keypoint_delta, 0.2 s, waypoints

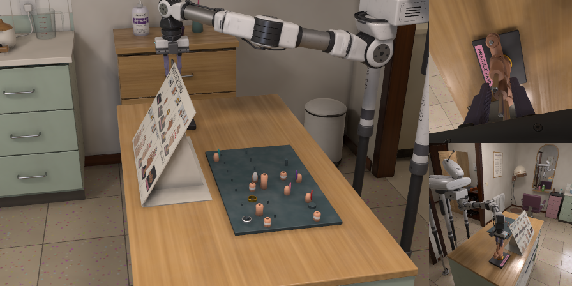R -146 643 1916, 0 100 -1, 99 0 17, 29. Base. Camera 825, 0 43 90, 100 0 0

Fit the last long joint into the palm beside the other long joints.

R500477500500500500500500500 B500500500
